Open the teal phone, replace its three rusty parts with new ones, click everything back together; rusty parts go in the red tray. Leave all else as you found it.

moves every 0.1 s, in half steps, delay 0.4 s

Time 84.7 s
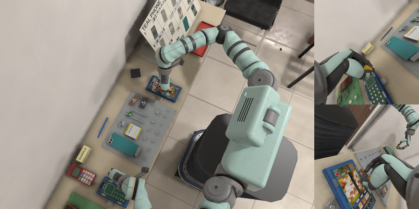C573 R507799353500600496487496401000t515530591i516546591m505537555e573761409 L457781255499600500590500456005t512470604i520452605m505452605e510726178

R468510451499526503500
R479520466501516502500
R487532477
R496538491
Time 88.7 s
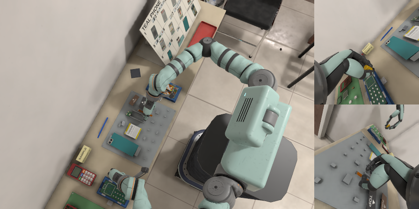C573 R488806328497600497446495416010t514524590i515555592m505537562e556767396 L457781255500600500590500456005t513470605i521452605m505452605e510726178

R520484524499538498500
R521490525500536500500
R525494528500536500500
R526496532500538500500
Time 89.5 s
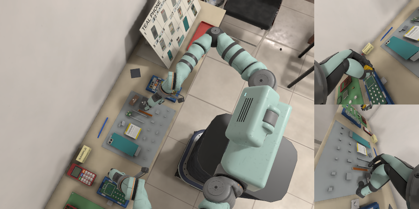C573 R494799336495600498410495456033t513508592i513571593m505537562e564758404 L457781255500600500590500456005t513470605i521452605m505452605e510726178

R527498534499536498500
R527498534500538500500
R527498534500538500500
R526498532500538500500
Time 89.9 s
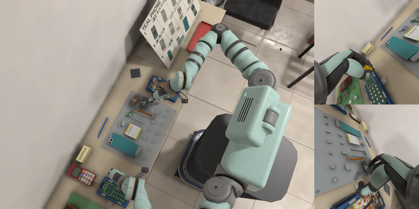C573 R500798343494600499401494484033t513508592i513571593m505537562e569757407 L457781255500600500590500456005t513470605i521452605m505452605e510726178

R525498530502538499500
R522500527502536499500
R518502524500534500500
R517504521500530500500
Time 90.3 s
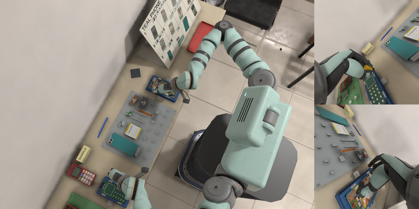C573 R505798350494600500401494513033t513508592i513571593m505537562e573755410 L457781255500600500590500456005t513470605i521452605m505452605e510726178

R517520516499518498500
R514532515
R510522511500502500500
hold
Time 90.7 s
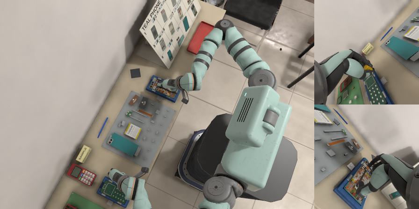C573 R510799356495600502408494539033t513508592i513571593m505537562e574754410 L457781255500600500590500456005t513470605i521452605m505452605e510726178

hold
hold
hold
R499506498
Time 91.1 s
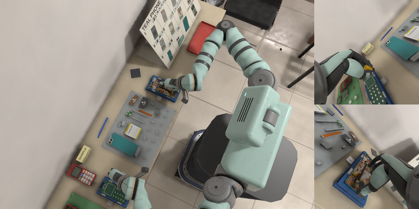C573 R512804359495600502410495544033t513508592i513571593m505537562e576756411 L457781255500600500590500456005t513470605i521452605m505452605e510726178

R496516497
R497516499
R500512500
R498504501
R495500503
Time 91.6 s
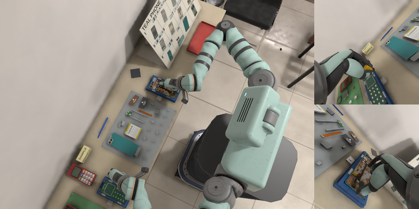C573 R511805359495600502410495544033t513508592i513571593m505537562e576757411 L457781255500600500590500456005t513470605i521452605m505452605e510726178

R491500504
R488498508t500501500
R490498507
R492498506t500504499
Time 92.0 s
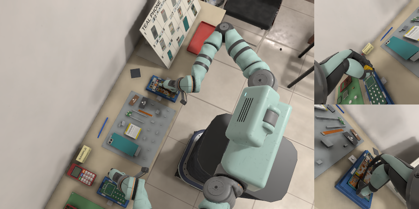C573 R510808359495600502410495544033t513508592i513570592m505537562e575759410 L457781255499600500590500456005t513470605i521452605m505452605e510726178

R494496505t500505499
Rt500507499
R495494504t499507498
R495492504t499508498
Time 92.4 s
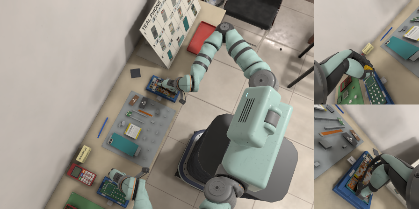C573 R509808359496600502410495544037t513504593i513571593m505537562e575759410 L457781255499600500590500456005t513470605i521452605m505452605e510726178

Rt499509497
R497492504
R504492500t499510496
R511494495t499505498
R514490493t500498501
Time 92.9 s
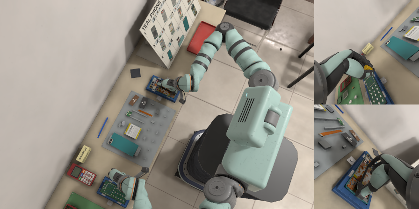C573 R509807359496600502410496544037t513504593i513571593m505537562e575759410 L457781255499600500590500456005t513470605i521452605m505452605e510726178

R512482497t500495502
R508486498
hold
hold
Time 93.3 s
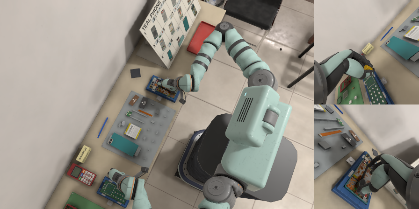C573 R510807359495600502410495544028t512513590i513571593m505537562e575758410 L457782255500600500590500456005t513470605i521452605m505452605e510726178

hold
R498506501
R497514504
R499514503
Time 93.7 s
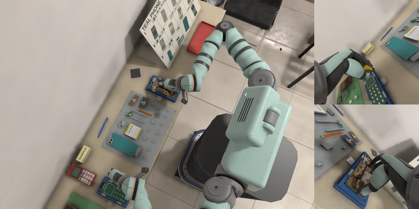C573 R511805358495600502410495544033t512508592i513571593m505537562e575757411 L457781255499600500590500456005t513470605i521452605m505452605e510726178

R501510502
R499504503
R495500504
R492500506 L503498501
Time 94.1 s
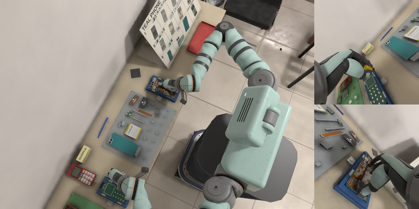C573 R510806359495600502410495544033t512508592i513571593m505537562e575758410 L457781255500600500590500456005t513470605i521452605m505452605e510726178

R492500506t501500500
R494498505503500501500t501502500
hold
R495496503 Lt502482493
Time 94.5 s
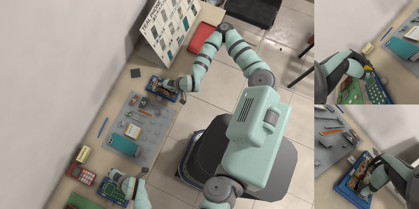C573 R510808359496600502410495544034t512508592i513571593m505537562e575759410 L457781255499600500590500456005t513470605i521452605m505452605e510726178

Rt500504499
R497494504t500505498
R497494504
R497492504t500506498
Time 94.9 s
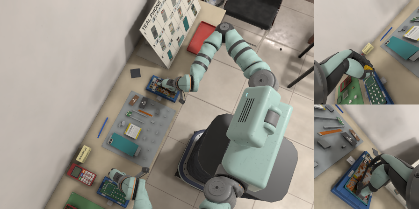C573 R509807360496600503410495543036t513505593i513571593m505537562e575759410 L457781255499600500590500456005t513470605i521452605m505452605e510726178

R499492503
R504496500t499506498
R508496498t499506497
R508490498
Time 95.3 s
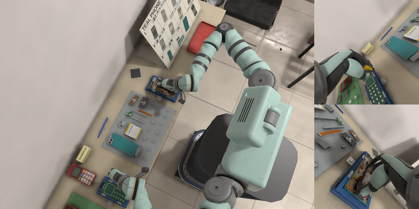C573 R509807360496600503410495543036t514505593i513571593m505537562e575759410 L457781255499600500590500456005t512470604i521453605m505452605e510726178

R506482499
R504484500t500502499
Rt500501500
Rt500499500
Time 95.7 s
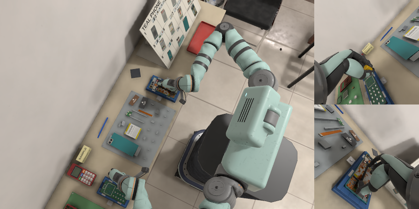C573 R510807359495600503410495543032t513509592i513571593m505537562e575758410 L457781255500600500590500456005t512470604i521453605m505452605e510726178

Rt500498501
Rt499497501
R504500503t499497501
R505504506t500498501
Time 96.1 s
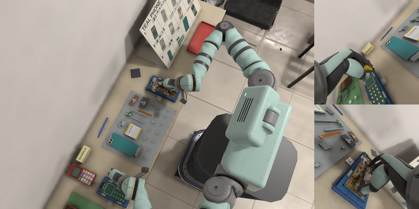C573 R510805359495600503410494544029t513512590i513571593m505537562e575757410 L457781255500600500590500456005t512470604i521453605m505452605e510726178

R507506510 Lt504482493
R507504510
R506504508
R505504506
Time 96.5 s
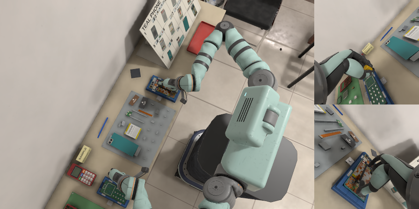C573 R510805359495600503410494544032t513509591i513571593m505537562e575757410 L457781255500600500590500456005t512470604i521453605m505452605e510726178

R504504505
R505502502
R506500499
R507498497
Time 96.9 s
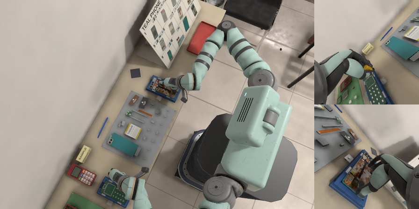C573 R511806361495600503410494544033t513508592i513571593m505537562e578758411 L457781255500600500590500456005t512470604i521452605m505452605e510726178

R511496495
R512494497
R510490497
R505484497
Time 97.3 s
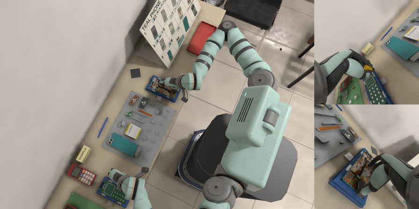C573 R512807362495600503410495544033t513508592i513571593m505537562e579758412 L457781255500600500590500456005t512470604i521452605m505452605e510726178

R504488498
hold
hold
R503496501500490500500t500503499i500497499
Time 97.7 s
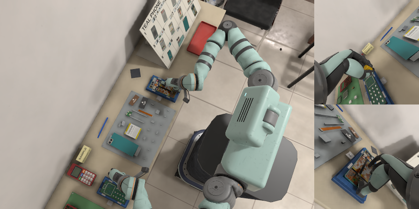C573 R514807361495600503410494544033t513508592i513571593m505537562e579758412 L457781255500600500590500456005t512470604i521452605m505452605e510726178

R503494501500478500500t501508499i501492499
R503492501500472500500t501511499i501488499e525486510
R503492501500466500500t501511499i501489500
R502492499500464500500t501509500i501495500
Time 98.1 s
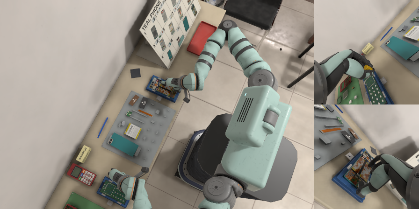C573 R514805361495600503410494544033t513508592i513571593m505537562e579757412 L457782255500600500590500456005t512470604i521452605m505452605e510726178

R502492499498466501500t501506500i501495500
R502492499498466501500i500496500
R504494498500464500500t499498499i500496499
R503494496499464498500t500505496i502487494m500500498
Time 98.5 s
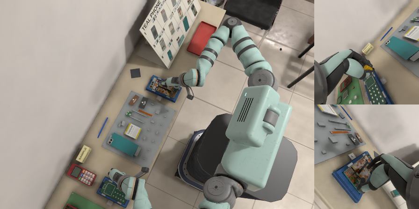C573 R514805361495600502403495524017t514518591i514560592m505537562e584755414 L457781255499600500590500456005t512470604i521452605m505452605e510726178

R503494496499464498500t500501500i500499500m499500500
R503496496500464500500t501505498i501495498m500500499
R504496498500464500500t500499502i499506503m500500501
R503496496500464500500
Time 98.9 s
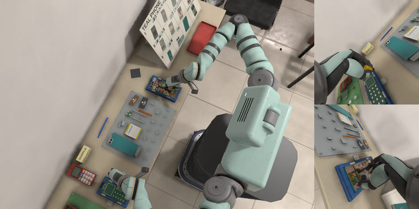C573 R514804360495600501400495497009t515524591i514555592m505537562e590752416 L457781255500600500590500456005t512470604i521452605m505452605e510726178

R503496496500464500500t500498501
R503498496500466500500
R503498496500466500500
R505498496500464500500
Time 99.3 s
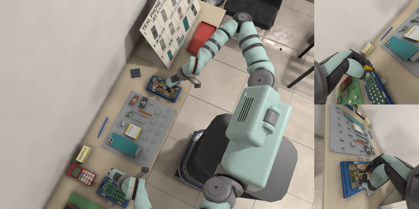C573 R514803360496600499405496470003t515527589i516550590m505537562e593749417 L457781255500600500590500456005t512470604i521452605m505452605e510726178

R505498496500464500500
R502498495500464500500
R502496495502464499500
R504496494502464499500
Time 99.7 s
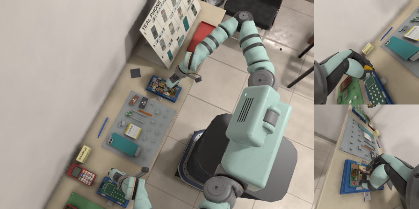C573 R514803359496600498414496449007t515525590i515554592m505537562e593748417 L457781255500600500590500456005t512470604i521452605m505452605e510726178

R504498494500466500500
R503498496500470500500
R503498496500478500500
R504498498500488500500
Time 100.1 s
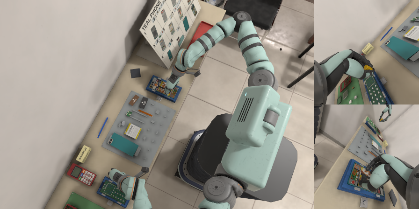C573 R515803358498600497434497425007t515525590i515554592m505537562e591748416 L457781255499600500590500456005t512470604i521452605m505452605e510726178

hold
hold
R502510499
R499522498499500503500
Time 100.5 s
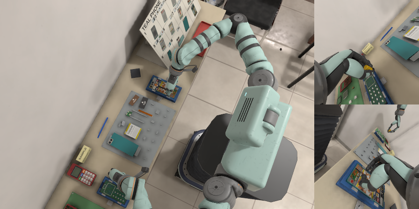C573 R515803357499600497452497412007t515525590i515554592m505537562e588751415 L457781255500600500590500456005t512470604i521452605m505452605e510726178

R500520500
R500510500
R502506499500500500500
R503504501
